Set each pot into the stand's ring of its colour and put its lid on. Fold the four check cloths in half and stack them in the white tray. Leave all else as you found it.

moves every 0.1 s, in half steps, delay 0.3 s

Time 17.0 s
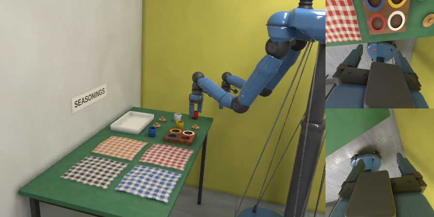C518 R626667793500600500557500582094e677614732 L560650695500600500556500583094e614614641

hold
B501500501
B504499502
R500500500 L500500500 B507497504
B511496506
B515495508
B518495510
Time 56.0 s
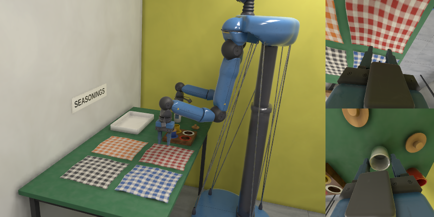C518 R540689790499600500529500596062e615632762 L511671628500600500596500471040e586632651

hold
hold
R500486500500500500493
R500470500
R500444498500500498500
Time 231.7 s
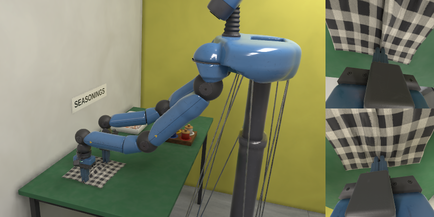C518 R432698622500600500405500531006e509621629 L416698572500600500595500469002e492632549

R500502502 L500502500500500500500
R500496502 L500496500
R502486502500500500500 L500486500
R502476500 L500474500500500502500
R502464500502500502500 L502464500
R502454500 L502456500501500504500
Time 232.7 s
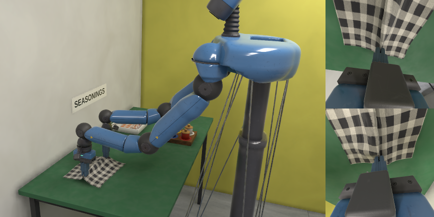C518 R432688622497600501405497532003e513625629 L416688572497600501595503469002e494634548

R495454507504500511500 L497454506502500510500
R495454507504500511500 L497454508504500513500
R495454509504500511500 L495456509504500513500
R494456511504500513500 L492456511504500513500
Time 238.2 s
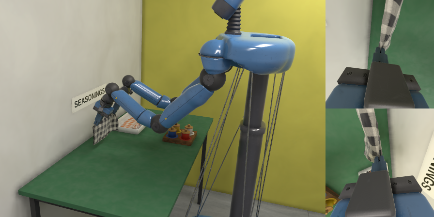C518 R434651698459590513414457528003e531630685 L418651648459590514586543473002e507630606

B501434499
B501434500
B501434500
B501435500
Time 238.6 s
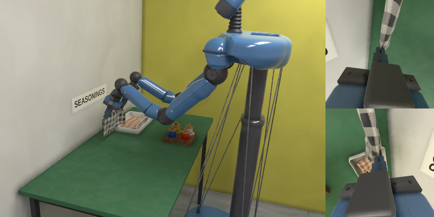C518 R442651727459590513414457528003e539630713 L426651677459590514586543472002e515630634

B501438499
B501441499
B501445500
B501449500
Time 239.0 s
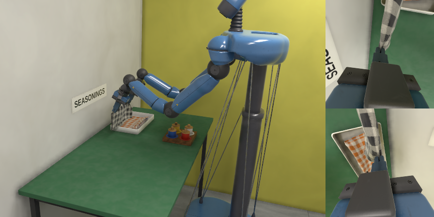C518 R450651755459590513414457528003e548630741 L434651705459590514586543472002e523630662

B501453500
B501458500
B501464500
B500470499
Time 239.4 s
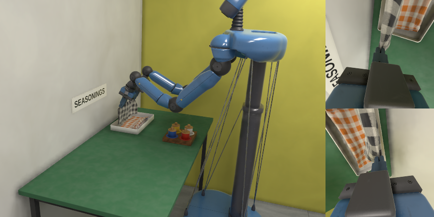C518 R457651777459590513414457528003e554630763 L441651727459590514586543472002e530630685

L499500496 B500476499
B500483500
B500490500
hold
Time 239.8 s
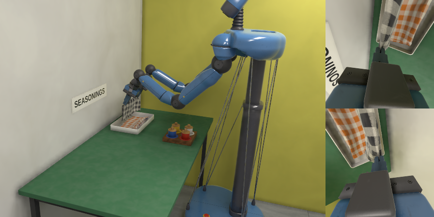C518 R461651791459590513414457528003e558630777 L445651741459590513586543472002e534630698

hold
hold
hold
hold
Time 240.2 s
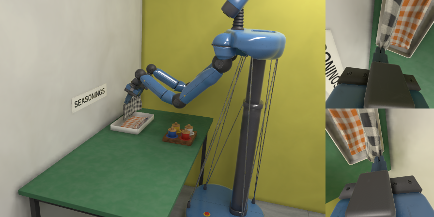C518 R462651793459590513414457528003e559630779 L446651743459590514586543472002e534630701

hold
R498500502 L498500502
R494502501 L494502499
R490504500 L490504500
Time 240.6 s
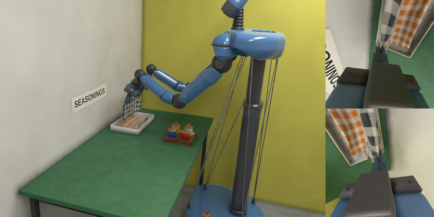C518 R462651793459590513414457528003e559630779 L445651743459590514586543472002e534630700

R486506502 L486506502
R479508505 L479508505
R473512506 L475510506
R470512508 L473512506
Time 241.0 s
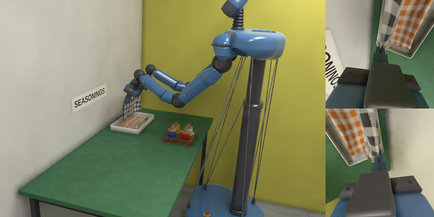C518 R459652793459590513414457528003e558628779 L443652744459590514586543472002e533629701

R473512506 L473512506
R473512506500498502500 L473512506
R473512506 L473512504500498502500
R475514504 L475514504
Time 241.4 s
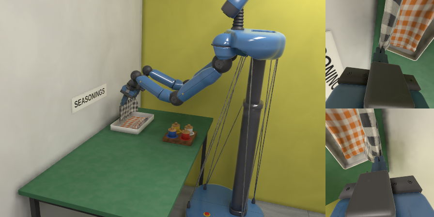C518 R454654795459590513414457528003e555625780 L438655745459590514586543472002e530626702

R477518505 L477516505
R481522503 L481522503
R490526502 L488526502
R498528502 L498530500
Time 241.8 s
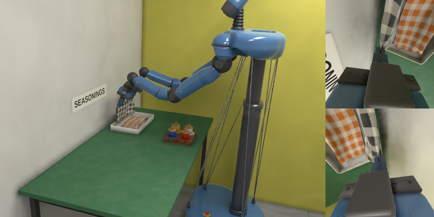C518 R447658796459590513414457528003e550620781 L431658746458590513586544473002e526621703

R504528499 L506528499
R517524495 L517524495
R526516492 L524516492
R530512492 L528510492
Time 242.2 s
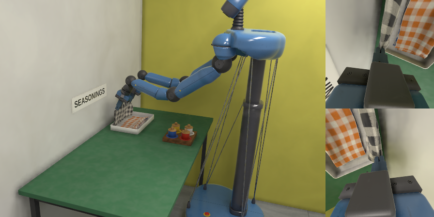C518 R446665796459590513414457528003e550620781 L430665746458590513586544473002e526621703

R530508492 L530508490
R530510490 L530510490
R528512490 L530512490
R528514492 L528514492
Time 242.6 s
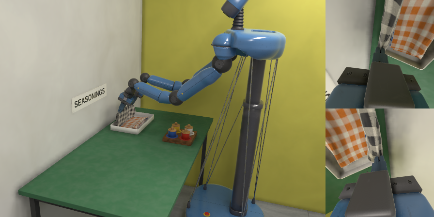C518 R451668795458590513414456528003e554625780 L435668745458590513586544473002e530626701

R526516492 L526518492
R523520493500500498500 L524520492498500498500
R523522493 L523520493
R523522493 L523522493
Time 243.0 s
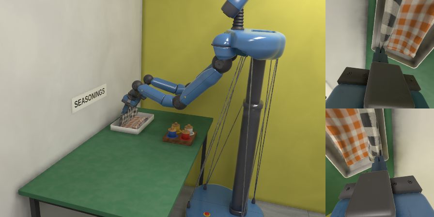C518 R458671793458590513414456528003e561632779 L442671743458590513586544473002e537633699

R523522493 L523522493
R523522493500500498500 L523522493500500498500
R523522493 L523522493
R523522493 L521522493
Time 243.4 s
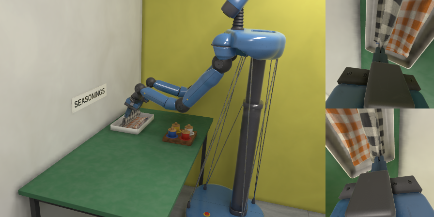C518 R462676791459590513414457528003e565635778 L447676741459590512586543473002e540636697

R521522493 L521522493
R521522493498500498500 L523520493
R523520493 L524522492498500498500
R525520494 L524520492
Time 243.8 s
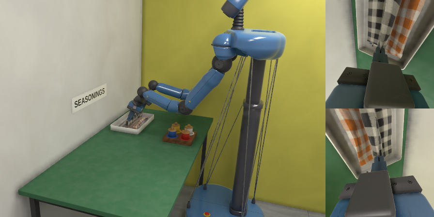C518 R467681790460591513414458527003e570638778 L452681740460591513587542473002e544639695

R526518492 L524518492
R521514493 L521514493
R517508495 L519510495
R513506496 L513504496
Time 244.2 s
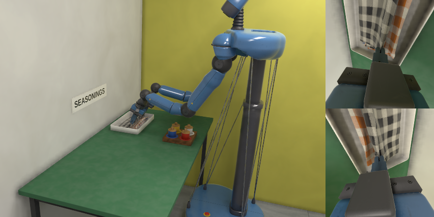C518 R473686788461591512413459528003e576642777 L457686738461591512587541472002e550643693

R508504499 L507504497
hold
hold
hold
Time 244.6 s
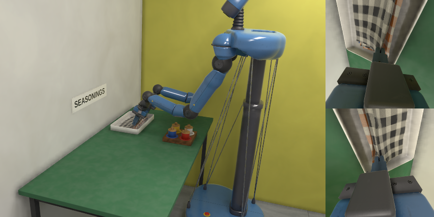C518 R476687787461591512413459528003e578644776 L460687737461591512587541472002e552644692

R500500500500500500521 L502498500500500500522
hold
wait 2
L500500500
hold
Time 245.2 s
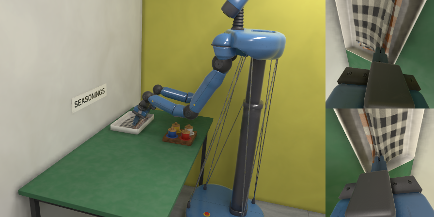C518 R476688787461591512413459528003e579644776 L460687737461591512587541472002e553644692

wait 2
R502494498 L502496498
R504490499 L504490499
R509482497 L507482497
R513474496500500500503 L510474498500500500503
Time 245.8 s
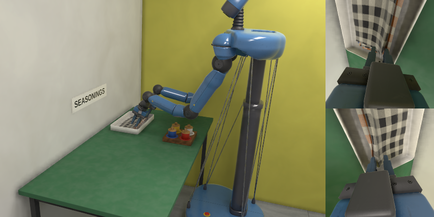C518 R476688787461591512413459528024e579644776 L460688737461591512587541472024e553644692

R517464495 L517466495
R523458495500500498513 L522460491500500500513
R531458495 L528458486
R539460494500500500524 L535458483500500500525
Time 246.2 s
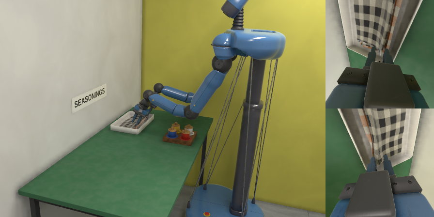C518 R478684787461591512413459528024e580644776 L462684737461591512587541472024e553645691

R545462495 L540460480
R547462497500500500513 L542464476500500498512
R549464497 L542464476
R549464496500500500513 L542466476500500500513
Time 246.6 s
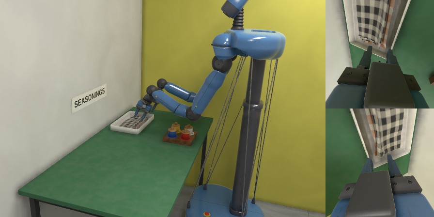C518 R486674786461591512413459528050e585647776 L469674733461591512587541472050e558647689

R547466495 L542466476
R547466495500500498511 L540466478500500500511
R545466497 L538466480
R541470498500500500506 L533470481500500500506
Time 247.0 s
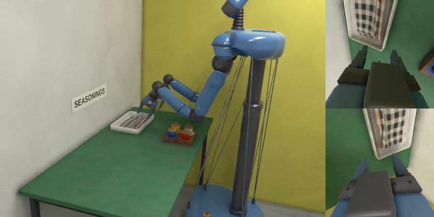C518 R495666785461591512413459528075e590649775 L477667729461591513587541472074e563649686

R533476497 L529476484
R525482498 L522482487
R516488499 L515488492
R508492499 L509492495
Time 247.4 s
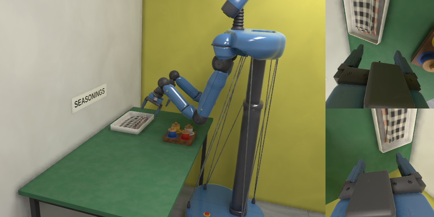C518 R506658784461591512413459528092e595651775 L487659724461591513587541473091e567651684

hold
R500500500
hold
hold
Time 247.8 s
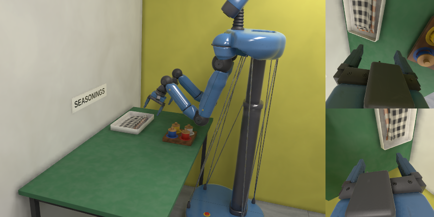C518 R510656784461591512413459528092e596651775 L490656722461591513587541473091e568651683

hold
hold
hold
hold
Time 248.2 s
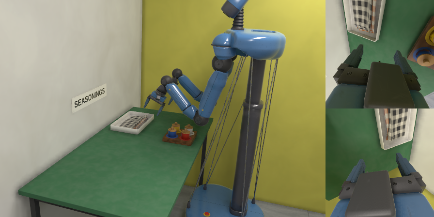C518 R510656784461591512413459528092e596651775 L490656722461591513587541473091e568651683

hold
hold
hold
hold
